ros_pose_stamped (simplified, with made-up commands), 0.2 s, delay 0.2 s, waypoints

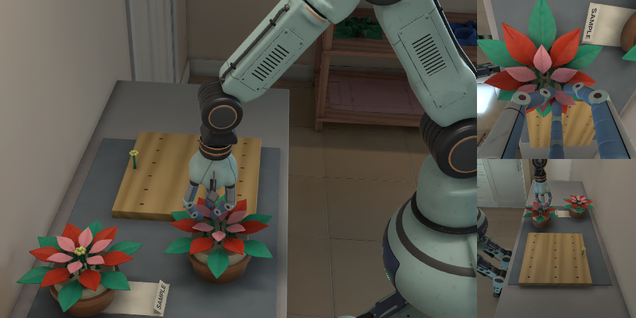R 429 53 146, 8 -4 -100, 90 -42 9, 20, tips 0 -10 146, 18 11 147, -19 12 147. Base. Camera 318 1021 976, 5 -81 -59, -100 -7 2
pose: {position: {x: 0.4286, y: 0.0532, z: 0.1455}, orientation: {x: 0.842, y: 0.538, z: 0.022, w: 0.039}}
gripper: {position: 0.0197}
thumb: {thumb_x: 0.0000, thumb_y: -0.0099, thumb_z: 0.1462}
index: {index_x: 0.0182, index_y: 0.0113, index_z: 0.1472}
middle: {middle_x: -0.0190, middle_y: 0.0116, middle_z: 0.1471}
base: {forward: 0.0000, left: 0.0000, turn_left: 0.000}

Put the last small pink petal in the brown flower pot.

pose: {position: {x: 0.4329, y: 0.0496, z: 0.1535}, orientation: {x: 0.847, y: 0.531, z: 0.010, w: 0.012}}
gripper: {position: 0.0330}
thumb: {thumb_x: 0.0000, thumb_y: -0.0219, thumb_z: 0.1464}
index: {index_x: 0.0223, index_y: 0.0145, index_z: 0.1461}
middle: {middle_x: -0.0220, middle_y: 0.0146, middle_z: 0.1471}
base: {forward: -0.0005, left: 0.0003, turn_left: 0.000}
